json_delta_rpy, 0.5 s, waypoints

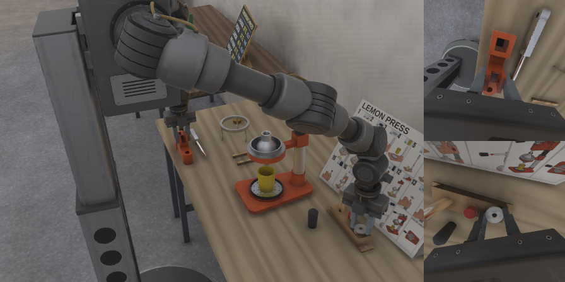R 591 -260 55, 0 0 -100, 58 -82 0, 34. L 183 338 70, 0 0 -100, 100 10 0, 34. Base. Camera 24 -1080 973, 16 82 -54, 97 -23 -6

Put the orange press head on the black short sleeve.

{"right": {"position": {"x": 0.6, "y": -0.2, "z": 29.5}, "rotation": {"roll": -0.2, "pitch": -0.3, "yaw": 0.2}, "grip": 0.00}, "left": {"position": {"x": 0.3, "y": -0.1, "z": 29.8}, "rotation": {"roll": 0.0, "pitch": 0.0, "yaw": 0.6}, "grip": 0.00}, "base": {"forward": 0.2, "left": 0.0, "turn_left": 0.0}}
